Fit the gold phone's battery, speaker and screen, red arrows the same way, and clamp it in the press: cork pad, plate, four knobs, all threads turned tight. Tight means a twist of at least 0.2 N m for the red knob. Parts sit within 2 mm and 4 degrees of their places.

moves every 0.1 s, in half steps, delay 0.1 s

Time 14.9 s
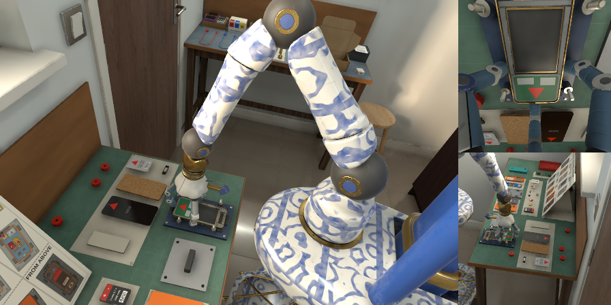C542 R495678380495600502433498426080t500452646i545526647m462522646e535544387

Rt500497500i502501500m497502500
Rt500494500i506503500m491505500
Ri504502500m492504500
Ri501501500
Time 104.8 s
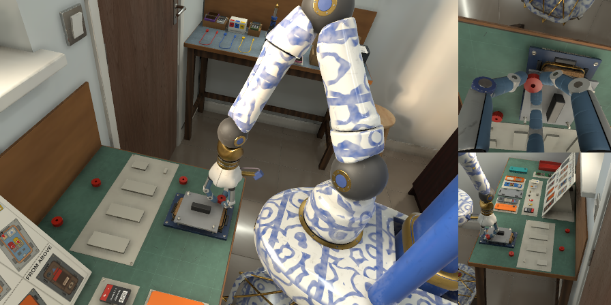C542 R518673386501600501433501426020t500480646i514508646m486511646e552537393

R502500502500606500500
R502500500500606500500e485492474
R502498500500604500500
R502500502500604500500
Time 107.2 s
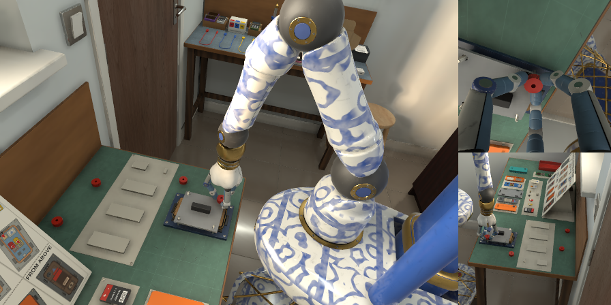C542 R519673386501600501594500465020t500481646i514509646m485511646e537535363

hold
Rt500508497i491494496m509491495
R498500498500494500500t500503499i497498499m503497499
R498500498500484500500t500499500i501500500m499500500
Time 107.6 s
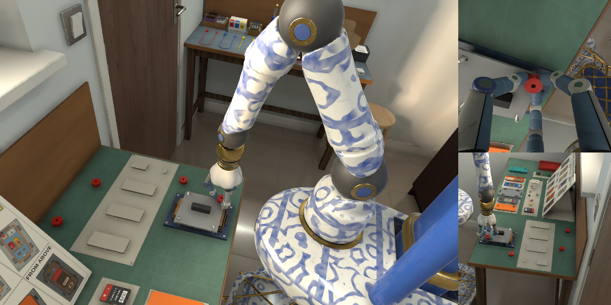C542 R519673386501600501594500465020t500481646i514509646m485511646e537535363

R498500498498470498500i501500500m499500500
R500500498498440498500t500498500i501500500m498500500
R500502500500412498500t500497500i502500499m498501500
R500500500500400498500t500497500i502500499m497502500
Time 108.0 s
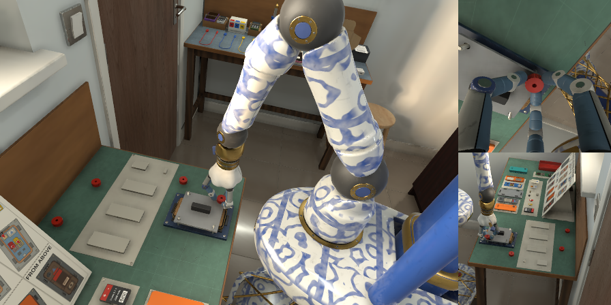C542 R519673386501600501599499489024t500479646i516511647m484512647e537534364

R500500498498398498500t500499500
R500500500498400500500
R500500500498400500500
R500498500498400498500t500499500i503501500m498500500e515498530
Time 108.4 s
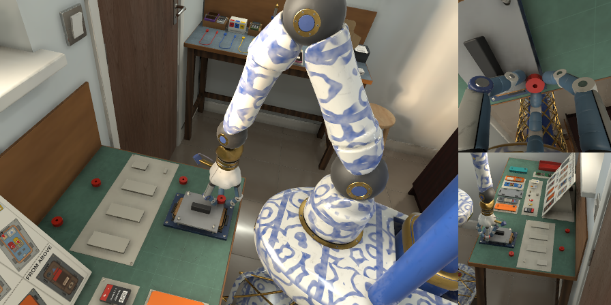C542 R518673386501600501573499568029t500477646i518511646m481514647e540534371

R500498500500400498500m498499500
R500500500500400500500i503501501
R500500498498400500500t500499501
R500500500498400498500m499500500
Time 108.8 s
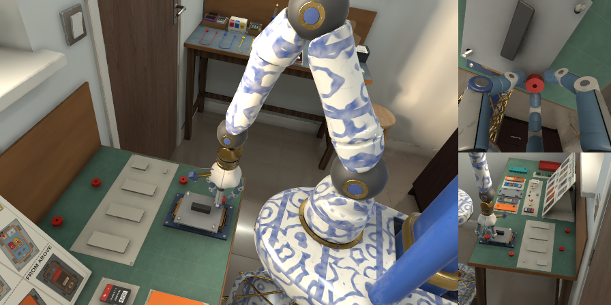C542 R519673386501600501515498599032t500476646i521512646m479513647e542534374

R500500502500400498500
R500500500500400500500
R502500498498400500500
R502500500498398498500
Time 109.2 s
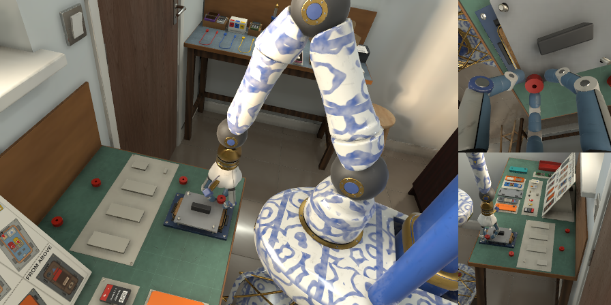C542 R519673386501600501435500576034t500475647i522512647m479513647e545534381

R500500500500400498500e516504534
R500500500500400500500
R500500500498400500500
R502500498498400500500i503499500
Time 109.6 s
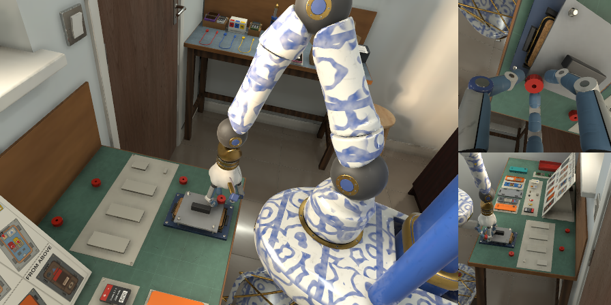C542 R519673386501600501400501509032t500475647i519513646m478513647e549535388

R500500500500406500500
R500500500500442500500
R500500500500480500500
hold
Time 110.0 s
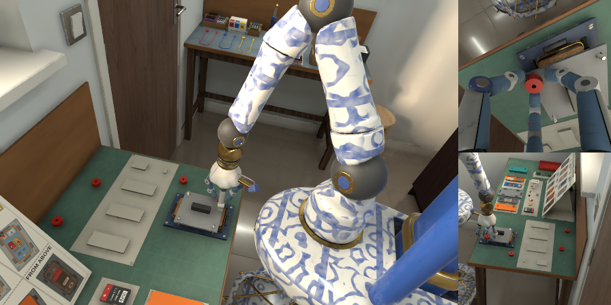C542 R519673386501600501410501457034t500475647i522512646m478513647e551536391

hold
Rt500504500i498499500m503498500
R498500502500502500500t500506500i496498500m504497500
R498498502500506500500t500506500m504497500
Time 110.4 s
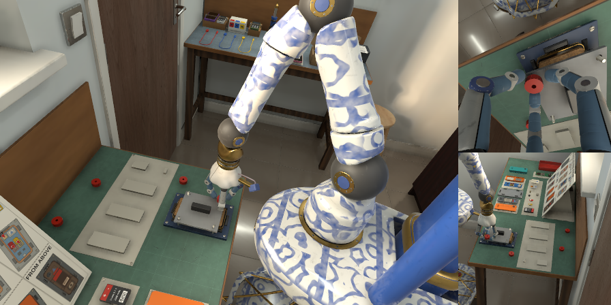C542 R519673386501600501410501456031t500477647i521512646m480512647e551536391

R498498502500510500500t500506500i496498500m505497500
R500500500500520500500t500501499i496498500m505497500
R500500500500534500500t500500499i496498500m505497500
R498500500500556500500t500506498i497498499m504497498
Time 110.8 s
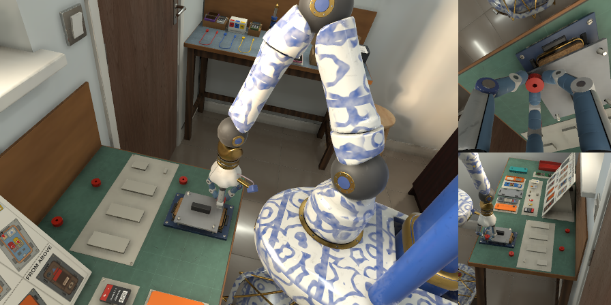C542 R519673387501600501404501471023t500480647i517510647m484510648e550536390

R500500500500576500500t500512496i490495495m510493494
R500500498502582500500t500518492i483491490m516490489
R500500498502584500500t500518491i481490489m518488488
R498500500500584500500
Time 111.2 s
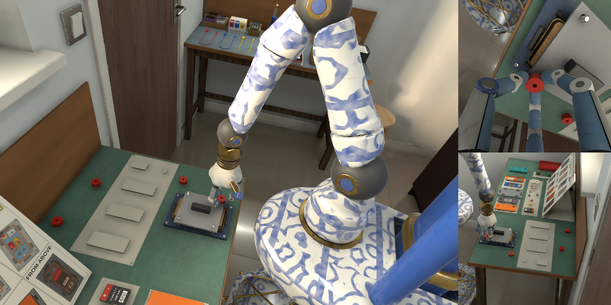C542 R519673387501600501402501522020t500482647i516509646m485509646e548535386

R498498500500584500500t500517492i483490490
R498498500500584502500
R498498500500582502500
R498498500500574500500
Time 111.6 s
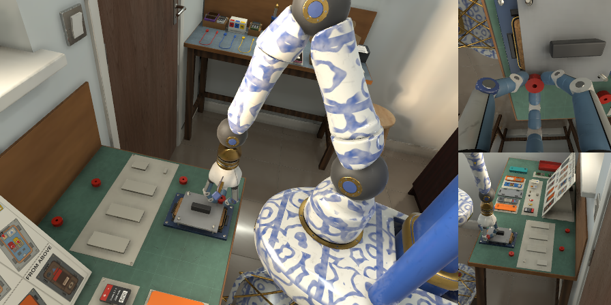C542 R519673386501600501441500581020t500482647i516509646m485509646e545534380

R498498500502562500500
R498498500502546502500
R498498500500534502500e500500498
R498498502500530500500
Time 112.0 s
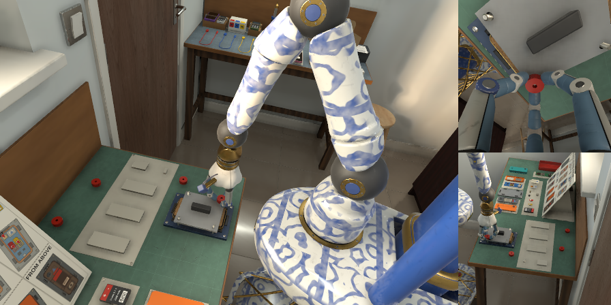C542 R519673386501600501473499596020t500483647i515509646m484509646e543534377

R498498502500530500500
R498498500500528500500
R498498500502528502500
R498498500502528502500
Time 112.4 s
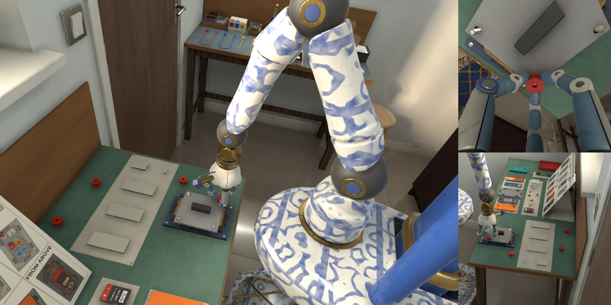C542 R519673386501600501498499600020t500482647i516509646m485509646e543534376

R498498500500528500500
R498498502500528500500
R498498502500528500500
R498498502500528502500
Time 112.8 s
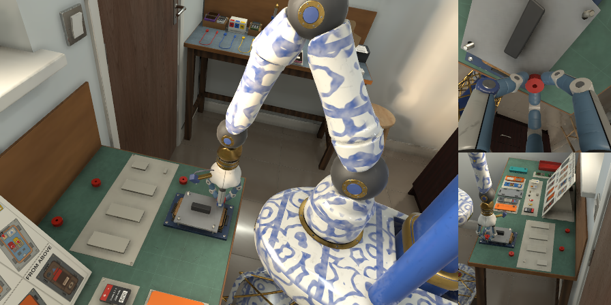C542 R519673386502600501519499598020t500483647i515510646m484509646e542534375

R498498502500530502500t500516492i484488490
R498498502502530500500
R498498502502526500500
R498498502500516500500
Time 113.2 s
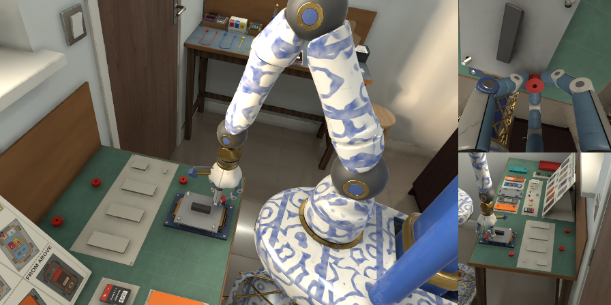C542 R519673386501600501538499592020t500482647i516509646m485509646e541534374

hold
hold
R500498500500506500500
R500500500500516500500
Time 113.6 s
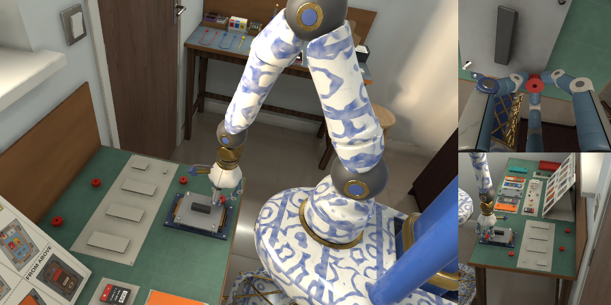C542 R519673386502600501544499590020t500482647i516509646m485509646e541534373

R500498500502520502500
R500498500502522502500
R500498500500524500500i483490490m517486489
R500498500500524500500
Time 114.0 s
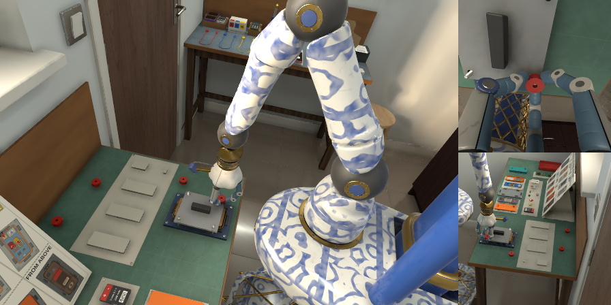C542 R519673386501600501559499580020t500483647i516508646m485510646e541534372

R500498500500524500500
R500498500500526500500
R500498500500526500500
R500498500502524500500
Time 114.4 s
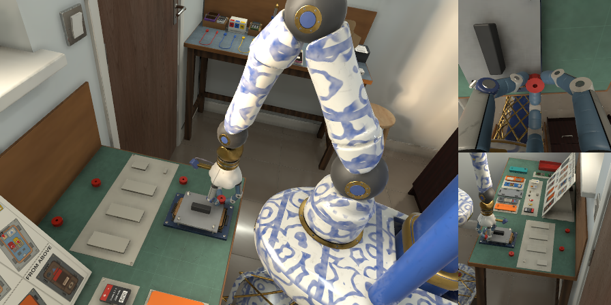C542 R519673386501600501573499568020t500483647i517508646m485510646e540534371

R500498500502526500500i481491490
R500498500500526500500
R500498502500526500500
R500498502500526500500i479493489m516486489
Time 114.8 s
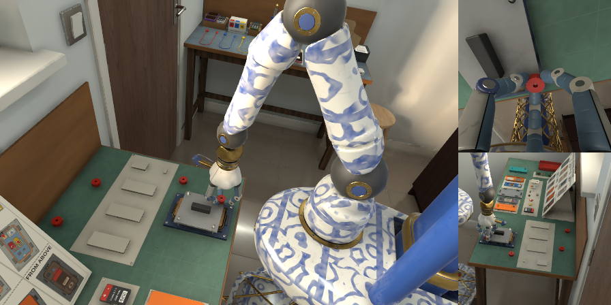C542 R519673386501600501584499555020t500483647i518507646m485509646e539534369

R500498500500524500500
R500498500500524500500
Re502500502
R500498502502506500500
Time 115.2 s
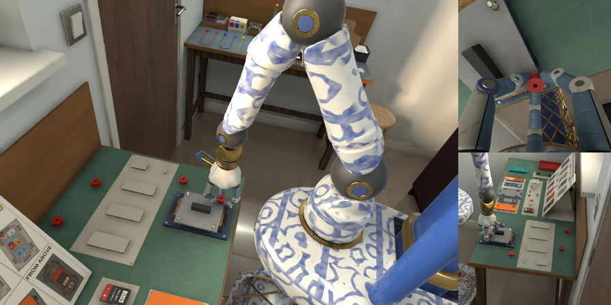C542 R518673386501600501592499539019t500483647i517507646m485509646e539534368

hold
R500498500500500500500t500515493i479495489m516484489
hold
hold
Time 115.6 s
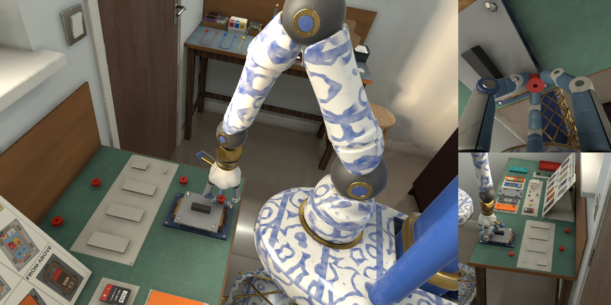C542 R518673386501600501592498539019t500483647i517508646m485509646e539534368

R500500502500508500500
R500500502500516500500
R500498502500520502500
R502498502500524502500
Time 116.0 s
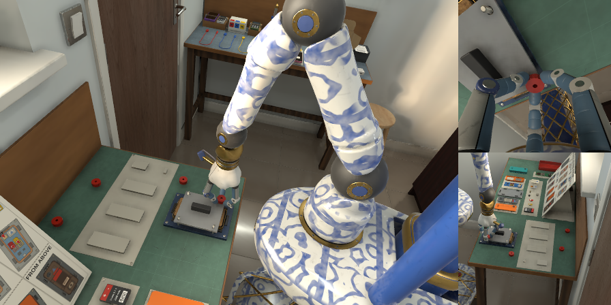C542 R518673386501600501595499532019t500483647i516508646m485509646e539534368

R502498502500528500500
R500498502502530500500i479496490
R500498502502530500500
R500500502500530500500
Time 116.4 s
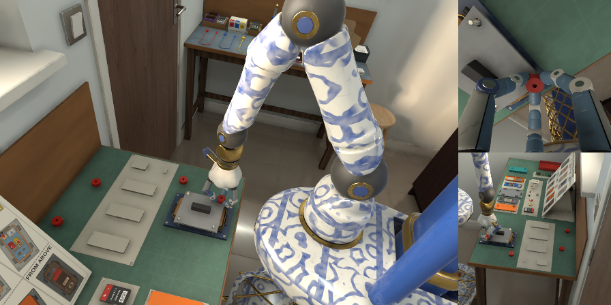C542 R518673386501600501600499510019t500483647i516508646m485509646e538534367

R500500502500530500500
R502498502500532500500m516483488
R502500500500532500500
R502500502500530500500
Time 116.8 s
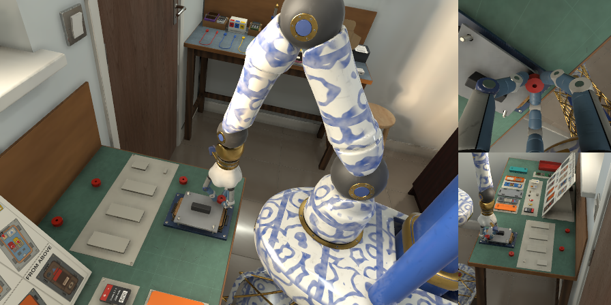C542 R518673386501600501599499487019t500483647i516508646m485510646e537534365

R502498502502530500500i480497490m515481488
R500500500502532500500
R500500500500532500500
R502498502500532500500
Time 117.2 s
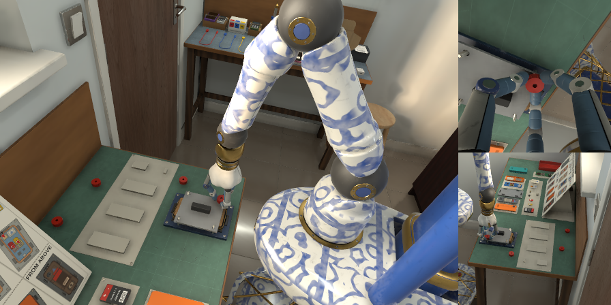C542 R518673386501600501594499466020t500482647i516507646m485510646e537535363

R502500502500532500500
R500500500500530500500i480499490m515479487
R500498498502530500500
R500500498502530502500i480501491m514477487
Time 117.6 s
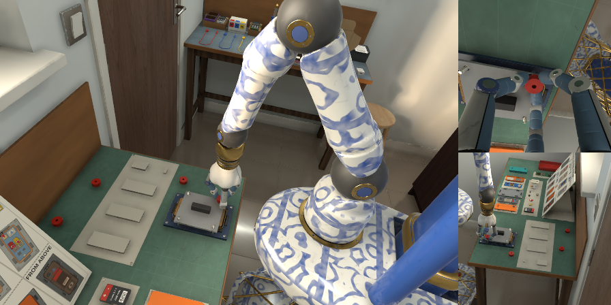C542 R519673386501600501586499448019t500482647i515507645m485512647e536535362

R500500500500518500500i482497491m516481487
Ri482494490m517485488
R500500502500502500500
hold
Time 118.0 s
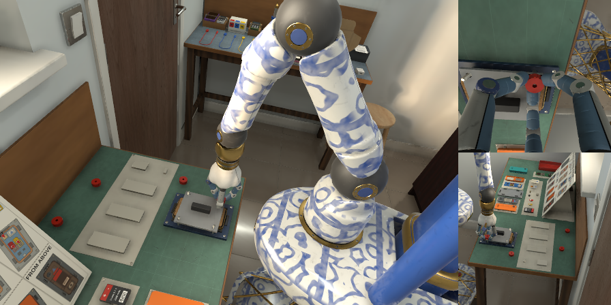C542 R518673386501600501580500440020t500483647i514511645m483506646e535535361

hold
R502498500500500500500t500512495i487495494m514489492
R502498498500496500500t500504498i495498498m505496498
R502498498500486500500t500499500i500501500m499500500
R502498498500472500500i501501500
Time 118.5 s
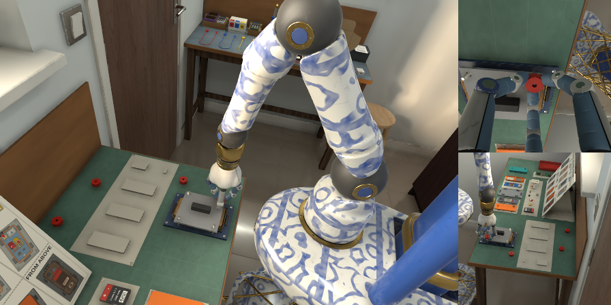C542 R519673386501600501582500442021t500481647i515511646m483507646e536535361

R502500500500446500500t500499500i501501500m498501500
R500500500500420498500t500499500i502501500m498501500
R500500500500408498500t500495499i505502500m496503500
R500500498500406498500t500495498i505502500m497504500
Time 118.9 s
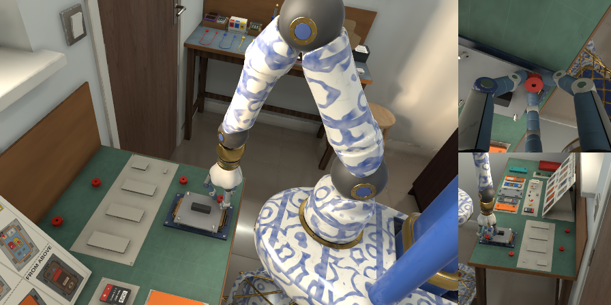C542 R519673386501600501597499477025t500479648i516512646m481507646e537534363

R500500500500408498500t500496499m498504500
R500498500498408500500t500499500i502500501
R500498500498408500500i501499501m500502500
R500500502500414498500
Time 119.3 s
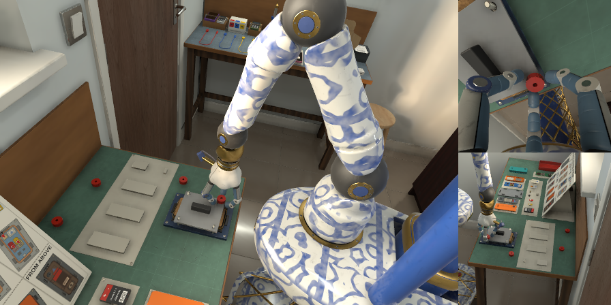C542 R519673386501600501589499546034t500474646i521514646m478511646e539534368

R500500500500446498500
R500500500500482500500
hold
hold
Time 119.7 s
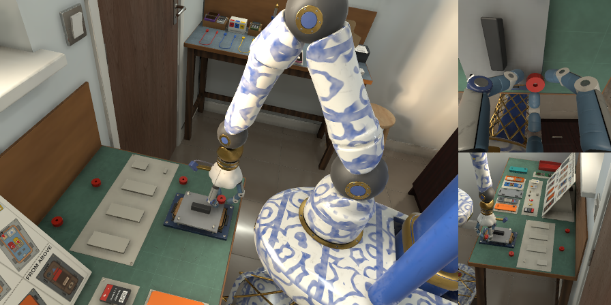C542 R519673386501600501562498578034t500475647i522513647m478512646e540534370

Rt500503500i498498500m502499500
Rt500505500i496497500m504498500
R500500502t500505500i495497500
R500500502498502500500t500505500i495497500m504498500
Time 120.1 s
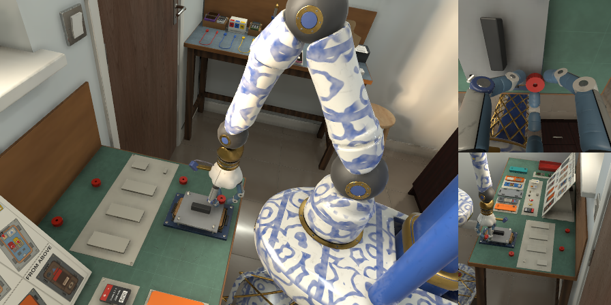C542 R519673386501600501563498578027t500479647i519510647m481511646e540534370

R500500502498504500500t500505500i495497500m504498500
R500500500500506500500t500501500i499500500m504498500
R502500500500508500500m504498500
R502500500500512500500t500505498i494497497m504498498
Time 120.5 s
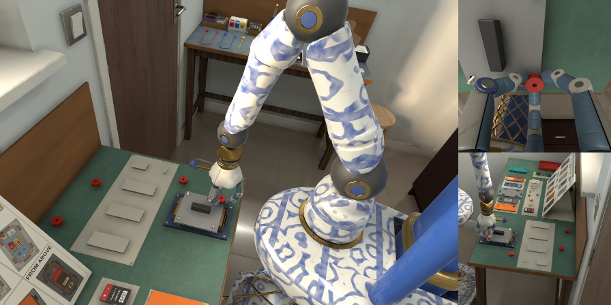C542 R519673386501600501566499575023t500480647i518510648m484510647e540534371

R500500500500520500500t500511495i486492493m510494494
R500500500500526500500t500514494i483490491m512492493
R500500500500530500500
R500498502500530500500t500514494i481491490m512490493
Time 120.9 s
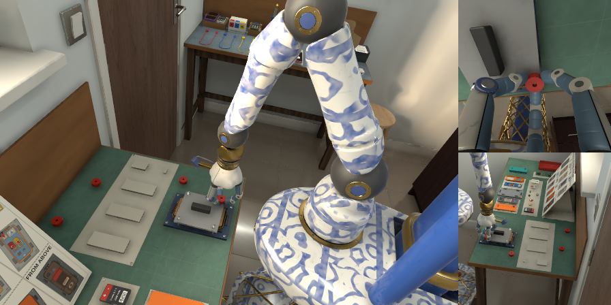C542 R519673386501600500578499562020t500481647i517508647m487511646e540534370

R500498502502530500500t500515493i479491489m513488492
R500500502502530500500t500517492i477491488m514486490
R500498500500530500500m514485490e502500500
R500498500500530500500i479493489m514484490
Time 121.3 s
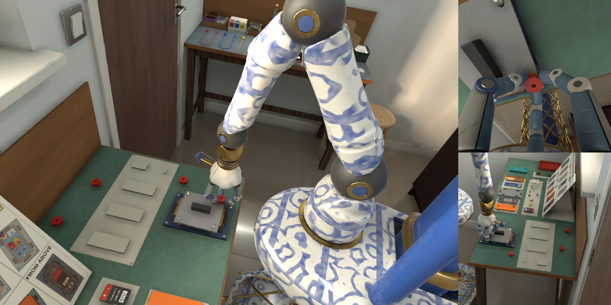C542 R519673386501600501590499543019t500481647i516506647m487512646e539534368

R502498500500530502500
R502498500500530502500i478495489m513483489
R502500500500530500500
R500500500500530500500
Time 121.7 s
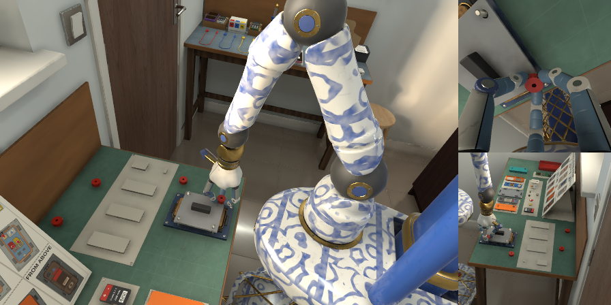C542 R519673386501600501598499522019t500481647i517504646m487511646e539534368

R500498502500530500500i476497489m512482490
R502498500500530500500i476499489m511480490
R502500498500530500500
R502500498500530500500i478501490m512478489
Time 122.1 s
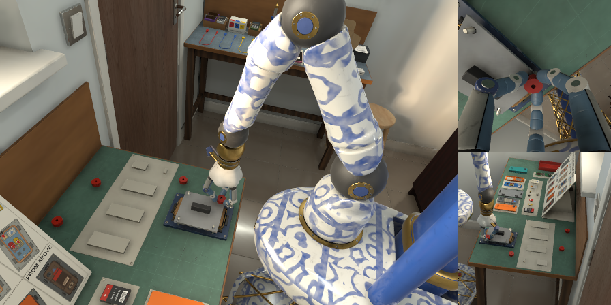C542 R519673386500600501600500503019t500482647i515503646m487513646e538534367

R502498498500530500500
R501500496500528500500t501517492i478503490m511475488
R501500496500518498500
Rt501516492i477505490
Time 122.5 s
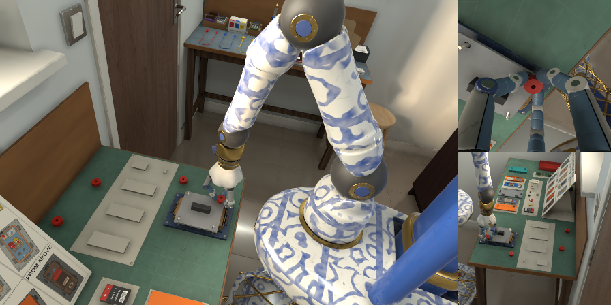C542 R519673386501600501598500482019t500482647i515503646m487514646e537534365

hold
hold
R500492498t500509496i490498495m506488495
R496482501500498500500t500501500i501497500m500501500
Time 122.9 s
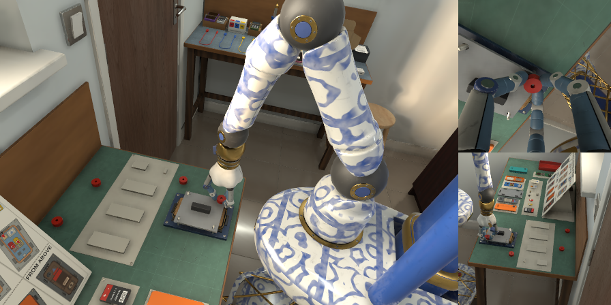C542 R519673386501600501598499481019t500480647i509513645m488512646e537535364

R488472502500488502500t500501499i506493501m498502500
R476466504501474504500t500500499i506494500m498502500
R457476507503446506500t500497500i507496500m497501500
R437486509508420509500t500492500i510503500m492502500
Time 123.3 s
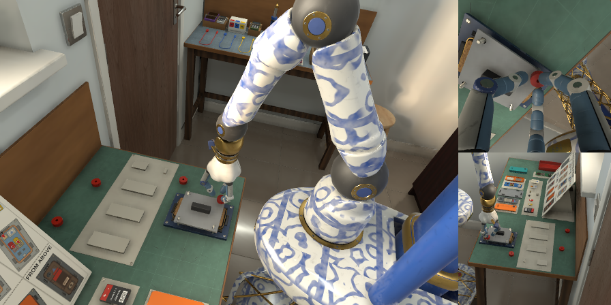C542 R514667387498600501600502504022t500480647i515507646m486514646e541532362

R429492510512410512500i508505501m492500501
R428494508517406517500t500496500i505506501m494499501
R431496510522408521500
R431498510526410522500i501502500m498499500
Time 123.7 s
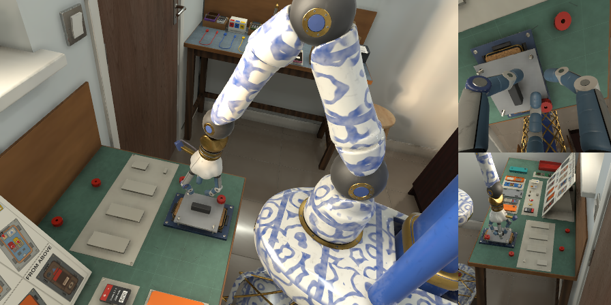C542 R500666389486599507579507561036t500474647i522512647m478514647e541532365

R430498508530410519500
R430498508533410517500
R429500510534410510500
R427500511535410504500
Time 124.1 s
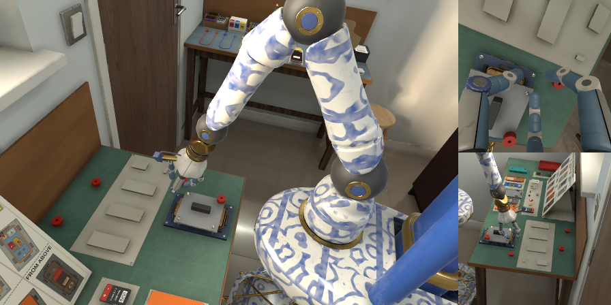C542 R482666392466593513514491599037t500474647i523513647m477513647e538535370

R425502511536410498500
R424502509537412494500
R424502509537412490500
R424504509534412484500
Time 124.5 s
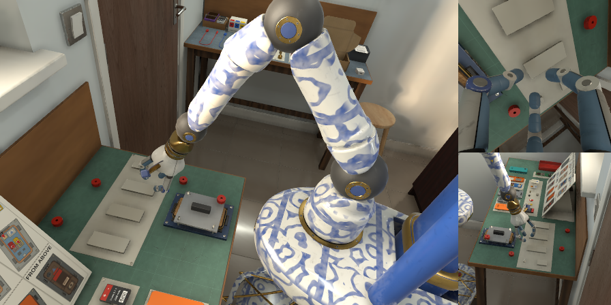C542 R467666394461591513456469584037t500474647i523513647m477513647e533539372

R425504511531412482500e481540564
R425504513529410483500e482548574
R425504513529410481500e480560572
R425506511527410479500e475572565
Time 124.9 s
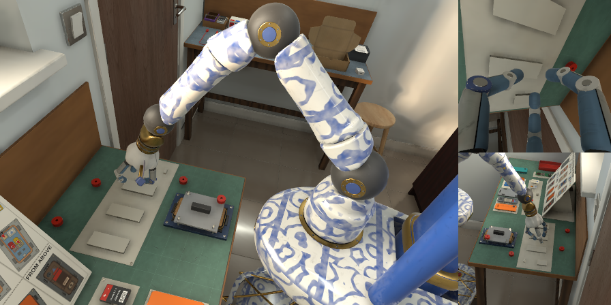C542 R451667396467594511411465529037t500474647i523513647m477513647e528548384

R423508513525408479500
R425512511521408480500
R427516511519410482500
R431518510518416485500
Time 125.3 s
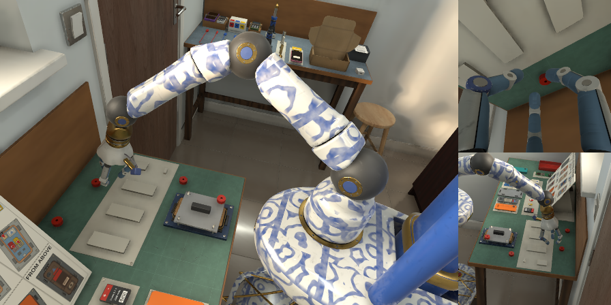C542 R434670399477597507410482459037t500474647i523513647m477513647e521566396

R449522509512436488500
R466524506507458493500
R482514503504480499500
R494504501502494502500
